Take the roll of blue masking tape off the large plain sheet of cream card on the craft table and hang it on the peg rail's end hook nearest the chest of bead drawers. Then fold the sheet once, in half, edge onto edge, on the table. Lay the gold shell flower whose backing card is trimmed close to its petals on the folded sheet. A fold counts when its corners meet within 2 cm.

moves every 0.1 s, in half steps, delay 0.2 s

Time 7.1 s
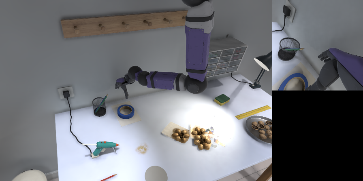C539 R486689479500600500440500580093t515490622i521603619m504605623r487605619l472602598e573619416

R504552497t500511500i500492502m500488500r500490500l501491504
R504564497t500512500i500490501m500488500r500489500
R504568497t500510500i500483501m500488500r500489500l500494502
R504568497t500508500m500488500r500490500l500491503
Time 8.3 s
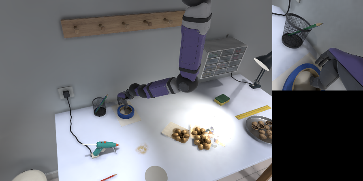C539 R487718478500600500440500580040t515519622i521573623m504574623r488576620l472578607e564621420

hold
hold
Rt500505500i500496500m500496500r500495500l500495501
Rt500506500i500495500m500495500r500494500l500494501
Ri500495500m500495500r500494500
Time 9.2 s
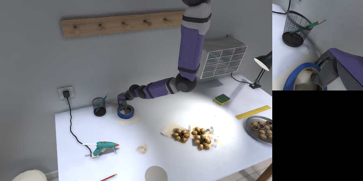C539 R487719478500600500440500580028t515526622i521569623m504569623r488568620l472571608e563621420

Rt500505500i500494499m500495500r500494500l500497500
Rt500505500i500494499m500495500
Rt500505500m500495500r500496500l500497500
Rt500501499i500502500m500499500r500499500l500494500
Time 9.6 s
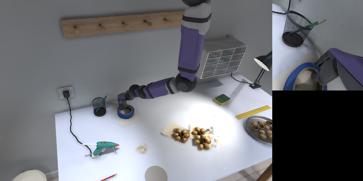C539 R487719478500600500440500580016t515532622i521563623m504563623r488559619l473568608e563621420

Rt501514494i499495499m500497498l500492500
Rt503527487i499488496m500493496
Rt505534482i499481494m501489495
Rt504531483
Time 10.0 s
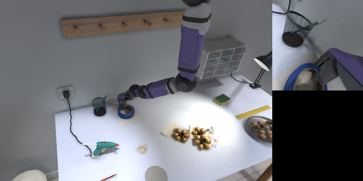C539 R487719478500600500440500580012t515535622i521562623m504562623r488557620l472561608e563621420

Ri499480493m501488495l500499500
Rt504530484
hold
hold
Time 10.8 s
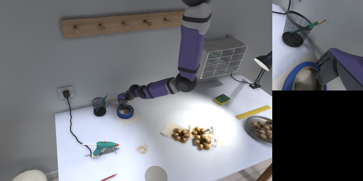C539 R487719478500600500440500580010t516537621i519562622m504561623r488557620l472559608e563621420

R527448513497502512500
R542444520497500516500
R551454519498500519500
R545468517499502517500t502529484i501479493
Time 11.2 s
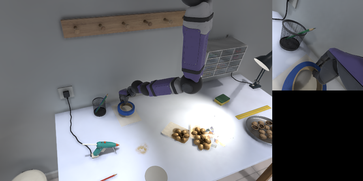C539 R490710479495600499441498580010t516537621i519562622m504561623r488557620l472559608e569620415

R542474518498502514500
R542476520498500514500
R543474522499502515500
R545470526501506516500
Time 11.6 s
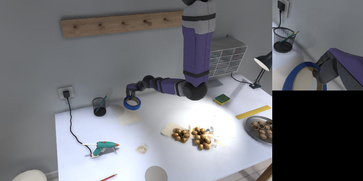C539 R499702483483598498442492581010t516537621i519562622m504561623r488557620l472559608e567618402

R547468527503510517500
R550466530505512518500
R556458535507514519500
R562450542510518520500
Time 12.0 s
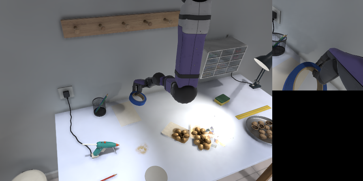C539 R508695488471596500447484583010t515537621i519562622m504561623r488557620l472559608e554617397

R570446544510524520500
R574444544511528519500
R577440543511530519500
R580440538511530519500
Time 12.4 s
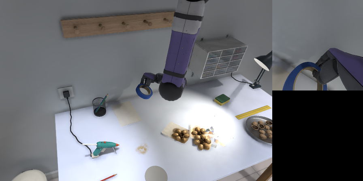C539 R523683498456589514465469588010t515537621i519562622m504561623r488557620l472559608e540618403

R581440534512530517500
R580438531512530517500
R580436527509530518500
R580434522509530518500
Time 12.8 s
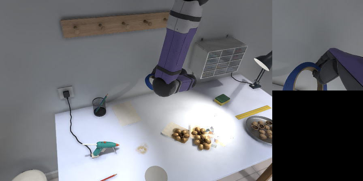C539 R538671506451582530487459590010t515537621i519562622m504561623r488557620l472559608e536618408

R577434519512530517500
R576432516514530518500t502529485m500487494
R576428512513528519500
R574426508513528519500
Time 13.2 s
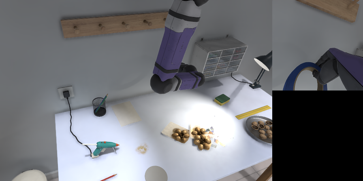C539 R555656512450572548513451586010t515537621i519562622m504561623r488557620l472559608e534619413

R570424507516526518500
R565422502517524519500
R564418499519522520500
R559416497519522520500
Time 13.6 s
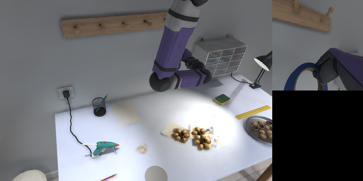C539 R571639515452559565538447576010t514536621i519561622m503561623r488557620l472559608e533619417

R555412495520520518500
R549410490523518517500
R545408488525514518500
R538406485525512518500
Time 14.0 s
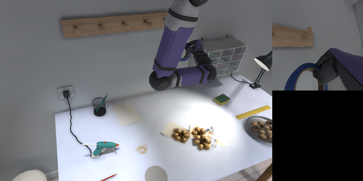C539 R585620515457541580557444560010t514536621i519561622m503562623r488557620l472559608e533619419

R535404483525510516500
R527404480528508515500
R519412483526506515500
R510424487523504513500
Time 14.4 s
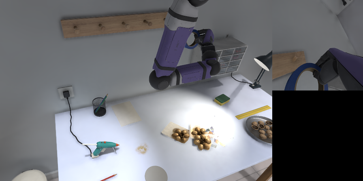C539 R594599512461521590569443544010t514536621i519561622m503562623r488557620l472559608e533619421

R502444501516502508500
R497468512511500505500
R493486514505500503500t505529485r500499500
R495496511
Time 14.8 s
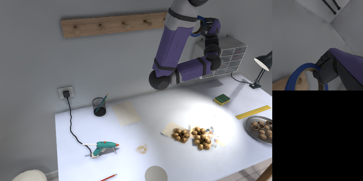C539 R597582510463502593576443532010t513536621i519561622m503562623r488557620l472559608e533619420

hold
R501502503
hold
hold
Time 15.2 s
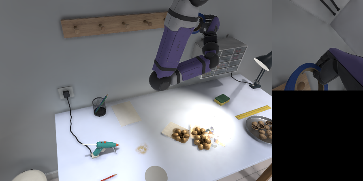C539 R596580512462500593576443531010t514536621i519561622m503562623r488557620l472559608e533619418

R495500506
R490502515
R483506527
R477510540
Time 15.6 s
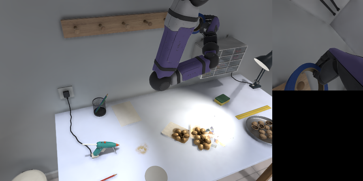C539 R595580513463500593576443531010t514536621i519561622m503562623r488557620l472559608e533619418

R474508545
R478506547
R482508542
R486512535
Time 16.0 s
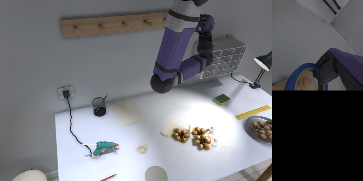C539 R591582520462500593576443531010t514536621i519561622m503562623r488557620l472559608e535619413

R491518524
R492522516t505528486
R497522507
R498518504
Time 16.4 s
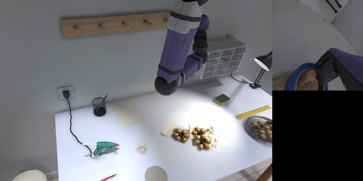C539 R588584528462500593576443531010t514536621i519561622m503562623r488557620l472559608e539619411

R499512502
R500508500
hold
hold
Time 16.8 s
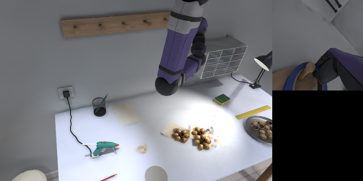C539 R587588529463500593576443531010t515536622i519561622m503561623r488557620l472559608e540619411

hold
Rt501515494i501489497m500494497
Rt499500500i501500500m500501500
Rt500499500i500502500m500502500r500502500l500502500
Rt500497500i499502500m500503500r500503500l500503500
Rt500497500i499503500m500503500r500505500l500504500
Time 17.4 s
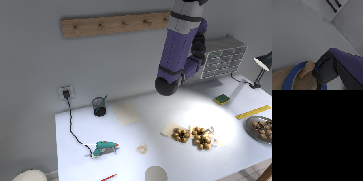C539 R587589529463500593576443531012t516535622i520562623m503561623r488556620l472559608e539619411

Rt500490500i500508500m500507500r500511500l501508500
Rt499489500i501509500m501508500r500508499l500513500
Rt499492500i501505500r500509500
Ri501501500r500506500
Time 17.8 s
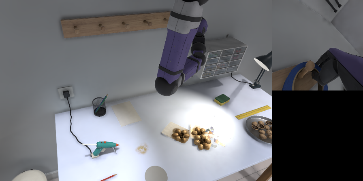C539 R587589529463500593576443531021t516531622i519567623m503566623r488562620l473563608e539619411

hold
R501500498t500499500i501501500m500502500r500503500l500502500
R503500495
R506502483m500501500
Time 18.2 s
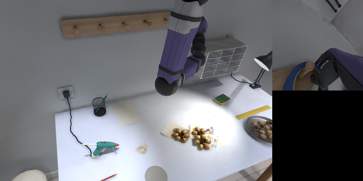C539 R587589529463500593576443531034t515523622i520572623m504572623r487572620l472574608e539619411

R510502469
R513506458
R519512451496500498500
R514528456489500495500
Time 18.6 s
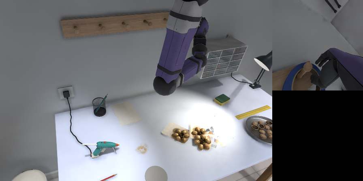C539 R588589526463500593576443531036t515522622i521573623m504573623r487573620l472575608e537619411

R507552472482498491500
R493576488475496488500
R483590499469494485500
R473598501467492485500
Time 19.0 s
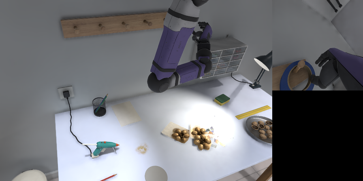C539 R591596517463508592574443535036t515522622i521573623m504573623r487573620l472575608e531618415

R468598498468490483500
R461596495468488483500
R457594493468486483500
R453592491471482482500
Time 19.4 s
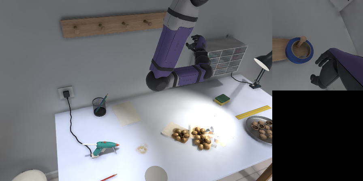C539 R586617516460533585565445552036t515522622i521573623m504573623r487573620l472575608e529618416

R450590489472480480500
R446586488474480481500t500491500i500509500m500509500r500509500l500508498
R442582488474480481500t500482500i500516500m500517500r500517500l501512497
R437580488475478482500t500476500i500522498m500524500r500520500l500519494
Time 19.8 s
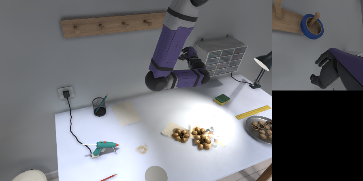C539 R575639514457556570550450571036t515522622i521573623m504573623r487573620l472575608e528618416

R433578488475476482500t500475500i500522496m500523500r500524500l499519493
R431576487475476482500m500516500
R428574488476476484500r500510499l499507496
R427572485476478484500
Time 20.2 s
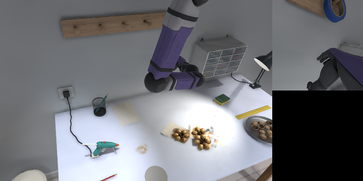C539 R561657510455574551531459586083t515499623i521595621m504597623r487596620l472594602e528617411

R426568483477478483500
R427564481479480483500
R436556481481484484500
R440550478484486483500
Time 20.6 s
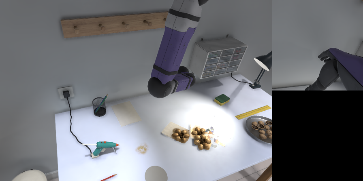C539 R545674506458586529510473596093t515490622i521603619m504605623r487606620l471601599e532616401

R442544477485486484500
R446540474487486485500
R448538473490488484500
R449536472492488483500
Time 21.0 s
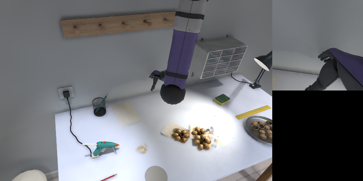C539 R532686501467594512496486599093t515490622i521603619m504605623r487606619l471601599e545615392

R450530470494486484500
R451528468496486485500
R451528463496486485500
R449524463498484486500
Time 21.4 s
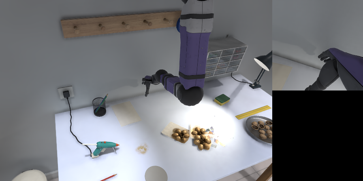C539 R522694494478597503485493599093t515490622i521603619m504605623r487606619l471601599e562615392

R446522459500482487500
R448524456501482485500
R446524450501480485500
R446522446502478487500
